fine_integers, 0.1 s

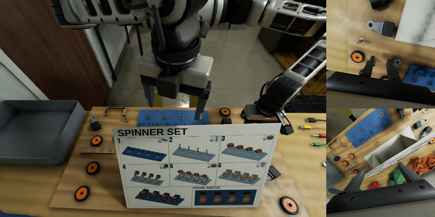R 496 -21 340, -1 0 -100, 31 95 -1, 95. L 392 277 82, 0 0 -100, 0 -100 0, 34. Base. Camera 701 -24 593, -62 -6 -78, -5 100 -4
49621,-2073,34000,-4867,-30907,70,9547,39235,27681,8224,31399,29,2,3426,0,0,0

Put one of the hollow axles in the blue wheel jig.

48354,-3777,32000,-7010,-30489,55,5547,39446,28175,8625,31404,30,5,3426,2,3,1
